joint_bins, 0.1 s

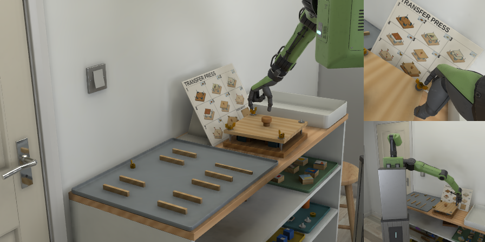R joints -53 68 47 24 101, 121 -717 102, -1 9 -100, 79 -61 -6, 42, tips 15 8 124, 15 86 125, 7 43 74, -10 40 66. Torso joints 908. Base. Camera 631 1408 766, -8 -95 -31, -100 9 -2

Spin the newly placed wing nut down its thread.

127 128 128 128 127 111 128 128 128 128 128 128 128 128 128 128 128 128 129 128 128 128
